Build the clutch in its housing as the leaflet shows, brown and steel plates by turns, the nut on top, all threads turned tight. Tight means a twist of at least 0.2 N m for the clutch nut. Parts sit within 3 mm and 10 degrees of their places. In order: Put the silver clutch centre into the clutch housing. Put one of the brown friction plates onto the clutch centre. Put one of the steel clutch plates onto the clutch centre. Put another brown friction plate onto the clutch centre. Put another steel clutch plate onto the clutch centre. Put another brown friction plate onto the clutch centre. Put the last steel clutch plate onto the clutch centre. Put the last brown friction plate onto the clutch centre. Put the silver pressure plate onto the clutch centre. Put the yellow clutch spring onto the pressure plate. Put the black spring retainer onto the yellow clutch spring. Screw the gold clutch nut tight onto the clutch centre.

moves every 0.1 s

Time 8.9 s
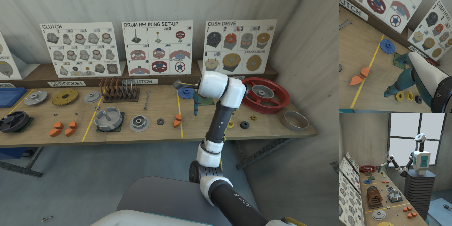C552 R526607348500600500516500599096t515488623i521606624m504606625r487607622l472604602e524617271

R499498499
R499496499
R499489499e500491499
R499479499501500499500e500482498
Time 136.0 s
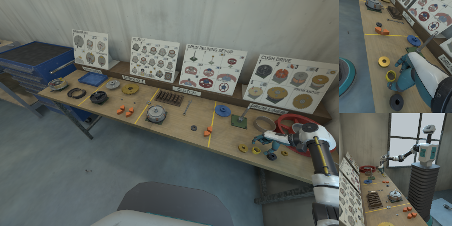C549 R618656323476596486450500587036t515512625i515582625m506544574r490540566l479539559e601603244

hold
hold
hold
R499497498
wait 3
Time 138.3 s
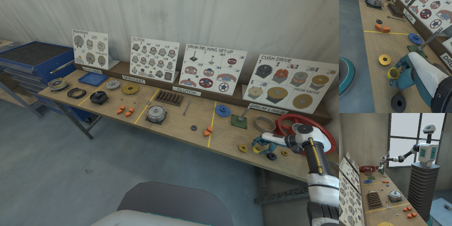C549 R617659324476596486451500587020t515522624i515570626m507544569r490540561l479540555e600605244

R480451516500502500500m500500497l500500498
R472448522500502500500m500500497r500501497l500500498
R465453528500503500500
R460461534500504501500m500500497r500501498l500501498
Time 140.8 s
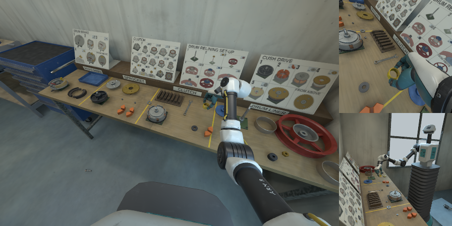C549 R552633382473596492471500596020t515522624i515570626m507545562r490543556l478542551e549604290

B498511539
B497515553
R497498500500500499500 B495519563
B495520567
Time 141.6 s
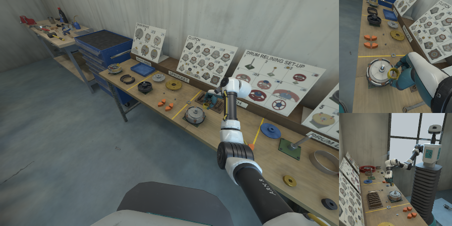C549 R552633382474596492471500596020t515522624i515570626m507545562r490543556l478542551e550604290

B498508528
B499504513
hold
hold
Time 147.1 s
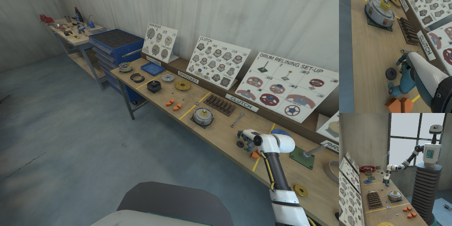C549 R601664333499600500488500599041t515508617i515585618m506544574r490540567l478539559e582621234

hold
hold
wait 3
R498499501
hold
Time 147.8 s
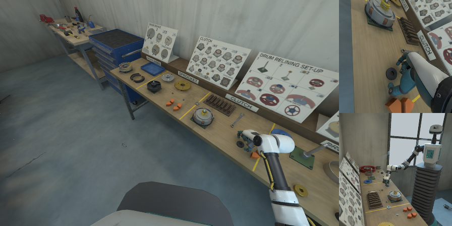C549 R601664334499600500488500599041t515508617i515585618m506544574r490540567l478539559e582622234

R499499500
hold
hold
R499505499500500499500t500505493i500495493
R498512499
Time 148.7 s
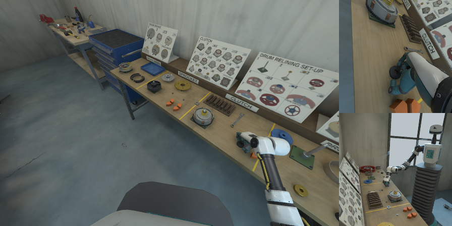C549 R601670334500600500488500599028t516517607i516577607m506544574r490540567l478539559e580623234

R499501499t501505500i501495500
Ri501495500
Rt500503500i500495500
Rt500499500i500499500r500500499
Rt500501499i500498499m501500499r500500498l501500499
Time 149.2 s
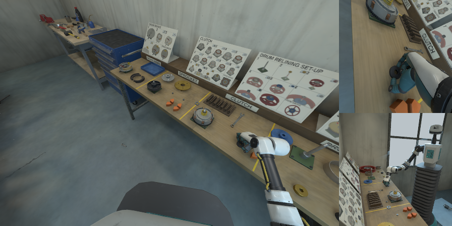C549 R601670334500600500488500599023t516520607i517573607m506544574r490540566l478539559e580623234

R499500499t500504499i501495499m501500497r500500497l501500497
R499495499r500500497
R498489500t501505499i501494499m500500497r500500497l501500497
R494476505500499500500t501506499m500500497r500500497
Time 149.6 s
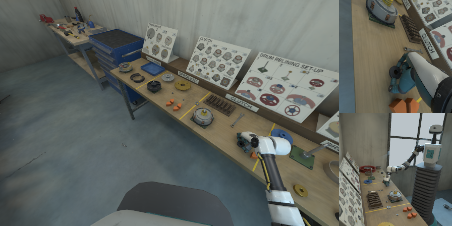C549 R601668333500600500488500599022t517521606i517572607m507544570r490540562l479539556e580623234

R489464510500497500500m500500497r500500497l500500498
R482455518500495500500m500500497r500500497l500500498
R475454525500492500500
R467458533500490500500t500506498m500500497r500501497l500501498
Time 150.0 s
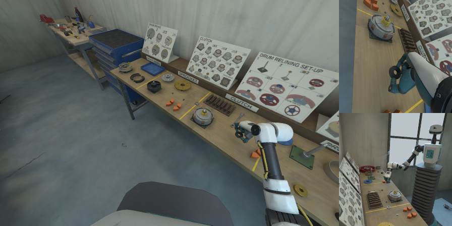C549 R593651342500600500480500598022t517521607i517572607m507544567r490540559l479539554e579622242

R462466538500489500500
R458473541500488500500m500500497l500501498
R457476542500487500500
R456479542500486500500m500501498r499501499l500501499
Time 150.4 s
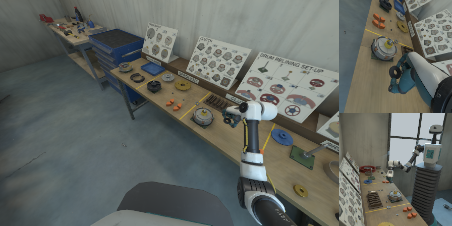C549 R577641358500600500463500593022t517521607i517572607m507544564r490541557l479541551e565621264

R456481543500486500500
R457487542500487500500
R459494540500488500500r500502499l500501500
R463503534501489500500
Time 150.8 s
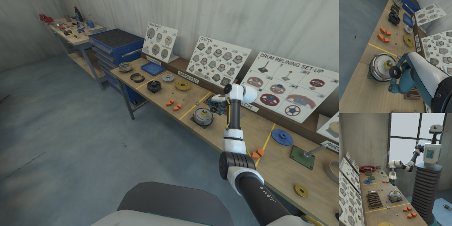C549 R560637376500600499446501584022t517521607i517572607m507545563r490543556l478542551e552611283

R470509527501491500500
R481512517501495500500
R490509509501498500500
hold
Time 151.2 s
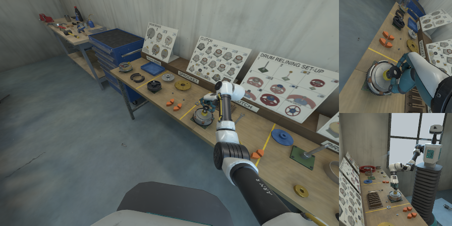C549 R553642382500600500440500580022t517521607i517572607m507545563r490543556l478542551e547605290

R498500500
hold
hold
R499498499
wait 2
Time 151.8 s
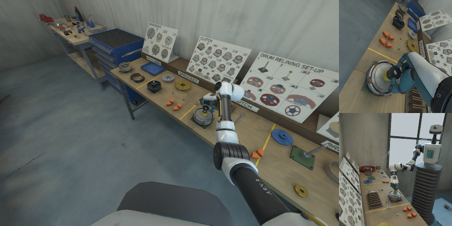C549 R553642382500600500441500580022t517521607i517572607m507545563r490543556l478542551e547605290

R500497498
hold
hold
hold
R499500499499499499500
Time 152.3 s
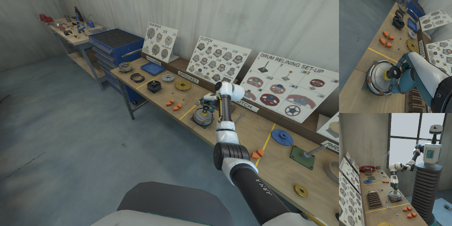C549 R553642382500600500441500581022t517521607i517572607m507545563r490543556l478542551e547605290

R498502499
R498504500499500500500
R498506499499500500500
R499507499499500500500
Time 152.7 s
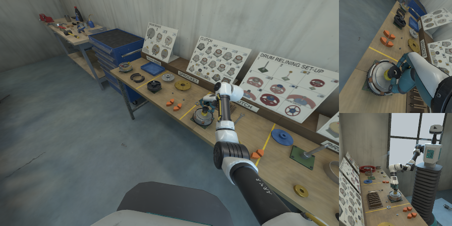C549 R553644382500600498440501580022t517521607i517572607m507545563r490543556l478542551e547604290

R499507499
R499507499
R499507499
R499507499
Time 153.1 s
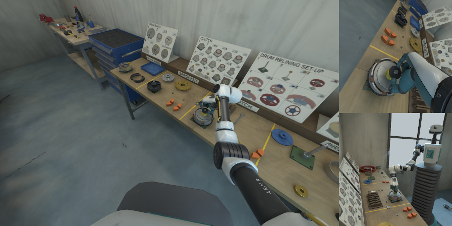C549 R553648382500600498440502580022t517521607i517572607m507545563r490543556l478542551e547605290

R499505499
hold
hold
hold
Rt501504501i499498505
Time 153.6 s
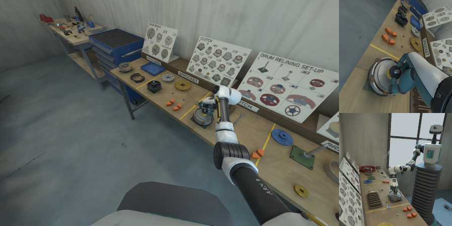C549 R553650382500600498440502580022t516521606i517572607m507545563r490543556l478542551e547605290

Rt502496512i498510515m500499503r500499501
Rt501482518i497527516m500499506r500498503l501498502
Rt499470513i500530508m500501508r500499505l501499503
Rt500473504i501519501m500500506r500498507l501497505
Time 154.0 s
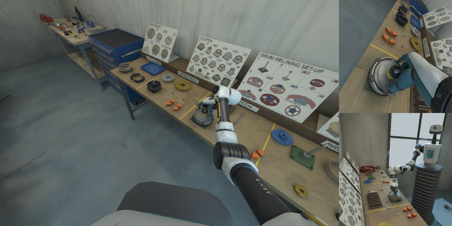C549 R553650382500600498440502580060t517498625i515602624m507545570r490541560l479541554e547605290

Rt498486499m500500505r500499506l500498506
Ri500502500m500499504r500501503
Rt498498499r500500502
Rl501500501
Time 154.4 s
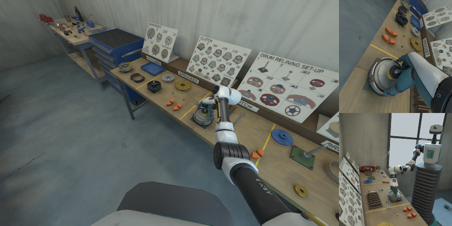C549 R553650382500600498440502580070t516489623i515604624m507544574r490541565l478539559e547605290

hold
Rt500501501i500499501r500500501
R499495499t500518501i500488501
R499488499t500517501
R500478498t500513500i500487500
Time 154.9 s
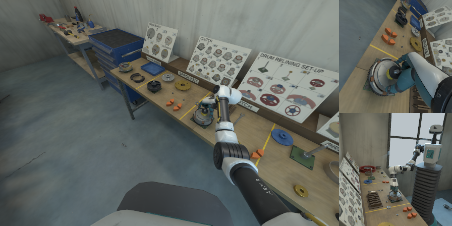C549 R553648382500600498440502580051t515502624i515594625m507544575r490541566l479539559e547605290

R502468496500499500500t500512500i500488500
R512465487500497500500t500507500i500487500
R524470477500495500500t500507500i500495500
R535482465500493500500t500504500i500495500
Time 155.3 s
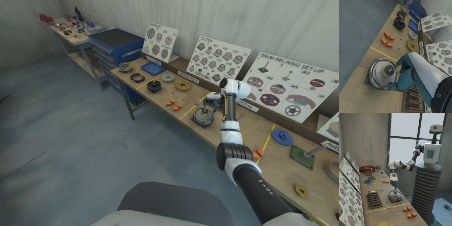C549 R558636378500600498437501578034t515513624i515580625m507544575r490541566l479539559e551606288

R543492458500491500500
R547501454500490500500t500503500i500497500
R549505453500490501500i500496500m500500499r500500499
R548507453500490501500t500507499i501492499m500500497r500500497l500501498
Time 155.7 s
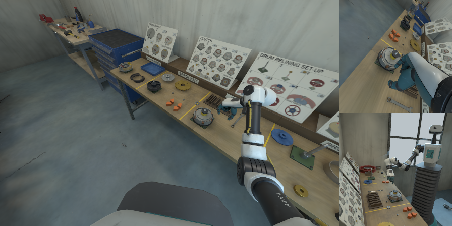C549 R576636360501600499428501569029t515516624i515576625m507544575r490541566l479539559e568611276

R548507453500489500500t500502500i500497500m500500499r500499500l500501500
R548507453500489500500t500499500i500503500m500500501r500500501l500500501
R548506454500490501500
R547507455500490501500r500500501
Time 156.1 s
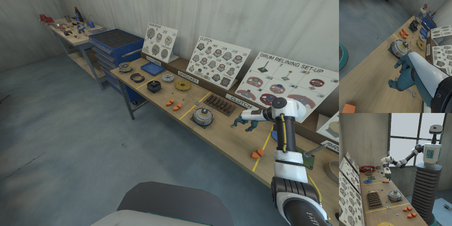C549 R596639342500600500418500558027t515518624i515576625m507544574r490540566l479539559e589609259

R547507455500490500500
R543506458500491500500
R537504463500493500500
R528503472500494500500
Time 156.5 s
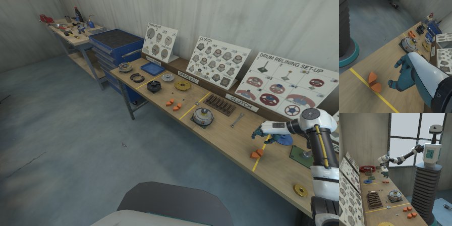C549 R614642325500600500412500547028t515517624i515576625m507544574r490540566l479539560e602601246

R519501481499496500500
R509500490
R503499496500499500500
hold
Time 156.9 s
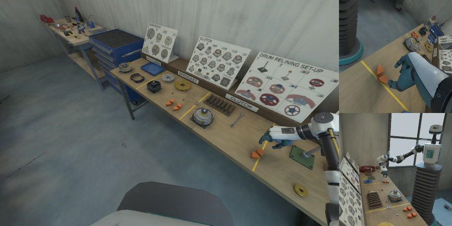C549 R619643320500600500410500544028t515517624i515576625m507544574r490540566l479539560e605598243

hold
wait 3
R498499500
hold
hold
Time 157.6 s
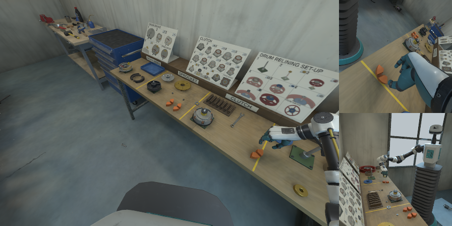C549 R619643320500600500410500543028t515517624i515576625m507544574r490540566l479539560e605598243

hold
B500498498
B500492492
B499484484
B499476476
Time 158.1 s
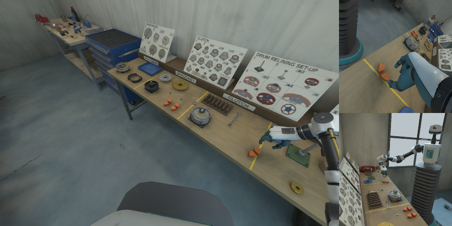C549 R620643320500600500410500543028t515517624i515576625m507544574r490540566l479539560e607598243

B498469469
B498464463
B498459458
B497456454
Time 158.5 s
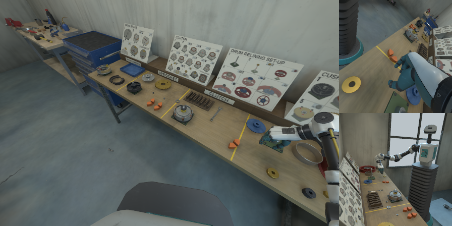C549 R620643320500600500410500543028t515517624i515576625m507544574r490540566l479539560e606598243

B497455453
B497453452
B497455454
B497458457
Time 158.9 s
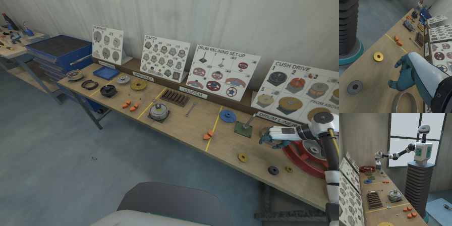C549 R619643320500600500410500543028t515517624i515576625m507544574r490540566l479539560e605598243

B497463462
B498467466
B499474473
B499481480
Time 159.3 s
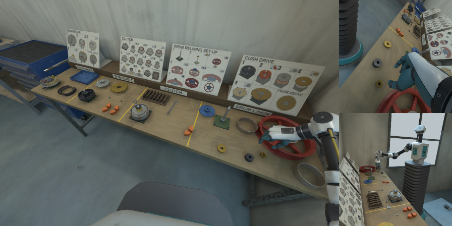C549 R618643320500600500410499543028t515517624i515576625m507544574r490540566l479539560e604598243

B499489489
hold
hold
hold
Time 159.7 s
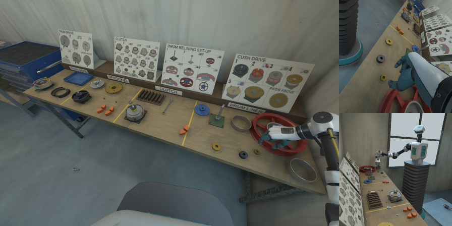C549 R618643320500600500410500543028t515517624i515576625m507544574r490540566l479539560e604599243

hold
R501499499
hold
hold
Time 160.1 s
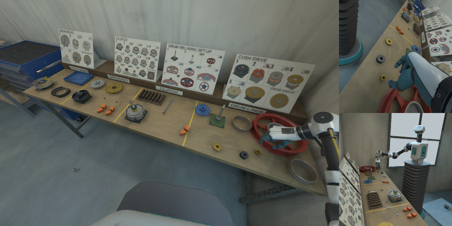C549 R619643320500600500410500543028t515517624i515576625m507544574r490540566l479539560e605598243

hold
hold
hold
R499505500
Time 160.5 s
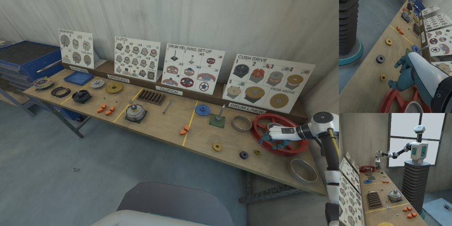C549 R619643320500600500410500543028t515517624i515576625m507544574r490540566l479539560e605598243

R499514500
R499526501
R500533501
R499529501
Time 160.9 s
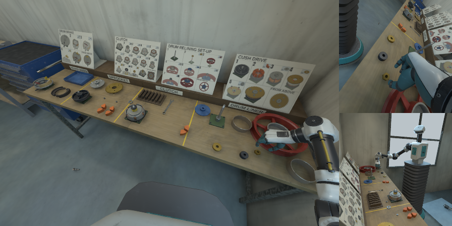C549 R619653321499600500410499543028t515517624i515576625m507544574r490540566l479539560e601602246

R499518500
R499508500
hold
hold
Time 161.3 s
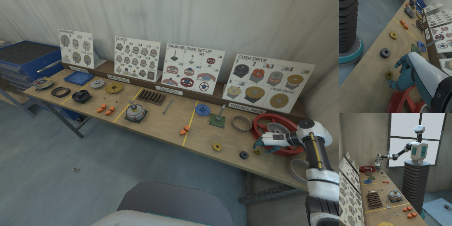C549 R620658321500600500410500543028t515517624i515576625m507544574r490540566l479539560e599604248

hold
hold
R499503499t500505500i500496500
R499508498499500500500
R499511498i500496500
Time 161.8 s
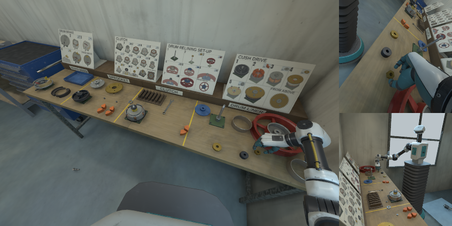C549 R620661321500600500410500543022t515521624i515573625m507544574r490540566l479539560e599605248

R499511499t500504500i500496500
R499510500i500496500
R498508500t500503500i500496500
R498504499t500503500i500496500
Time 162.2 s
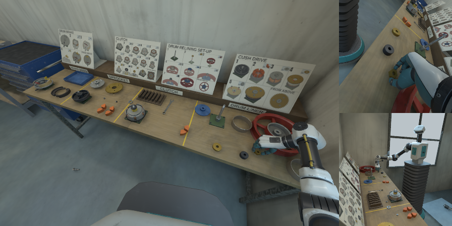C549 R619665321500600499410500543016t515525624i515568625m507544574r490540566l479539560e597606250

Rt500504500i500496500
Ri500496500
Rt500504500i500495500
Rt500501500i500498500
R500499499500500499500t500505499i501494499m500500499r500500499l500500499
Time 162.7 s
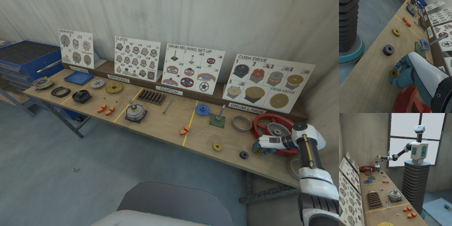C549 R620665321499600500410500543013t515527625i515567626m507544574r490540566l479539560e597606250

R500495499t500509498i501490497m500500497r500500497l501500497
R499488500
R496474502t501511497i501489497m500500497r500500497l501501497
R492462504500501500500m500500497r500500497l501500497
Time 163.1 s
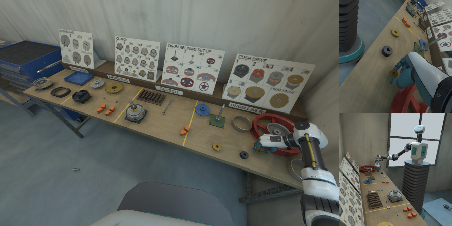C549 R619661321500600500410500543012t515528624i515565625m507544571r490540563l479539557e598605248

R484454511500502500500m500500497r500500497l500500498
R475453519500504500500m500500497r500500497l500500498
R466456527500505500500
R460460531500506501500m500500497r500501497l500501498
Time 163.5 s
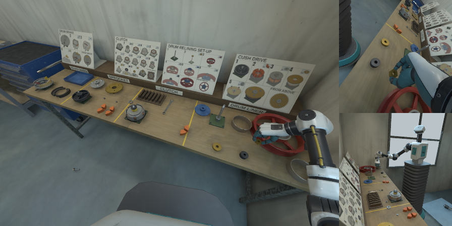C549 R611643328501600500412501548011t515528624i515565625m507544567r490540559l479539554e599604249

R456462535500507501500
R456463535500507500500m500500497l500501498
R457464534500506500500m500500497r499501499
R457464533501506500500
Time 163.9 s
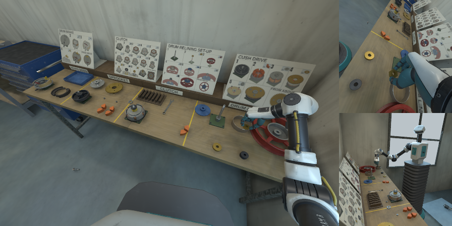C549 R593629342500600499417500556011t515528624i515565625m507544564r490541557l479541552e590607262

R460471531501506500500
R464480527500506500500m500501500r500501499l500501499
R474490520500504500500
R483496512500502500500
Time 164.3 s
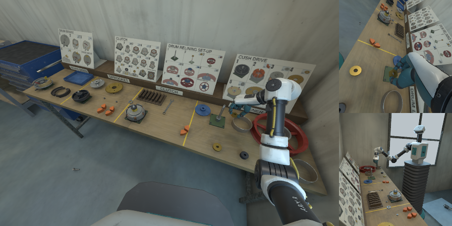C549 R580620354500600500421500562012t515528624i515565625m507545563r490542556l478542551e577607275

hold
R497499500
hold
hold
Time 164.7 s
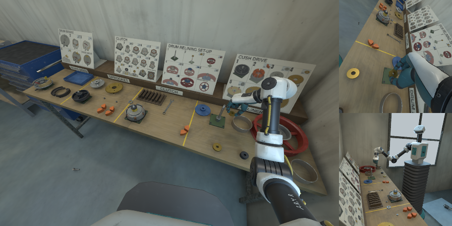C549 R578621355500600500422500562012t515528624i515565625m507545563r490542556l478542551e575607276

hold
B501502503
B503508512
B505517526
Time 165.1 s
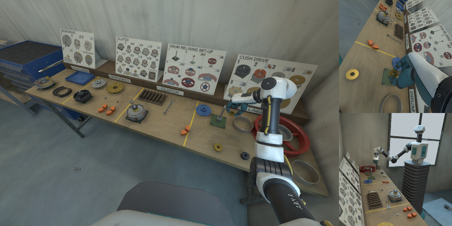C549 R577621355499600500422500562012t515528624i515565625m507545563r490542556l478542551e574608277

B508526539
B510535551
B512541560
R498498500 B513546569
